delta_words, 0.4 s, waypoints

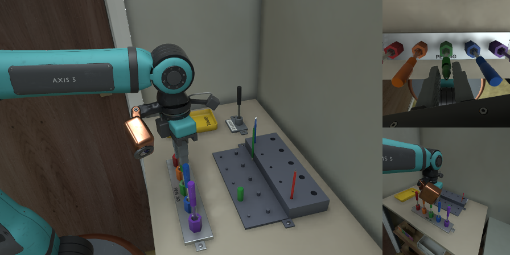R -61 462 570, 0 100 0, 42 0 -91, 19. Camera 597, -4 56 83, 100 8 0

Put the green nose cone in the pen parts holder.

R right 1 tipaway 0 close 10
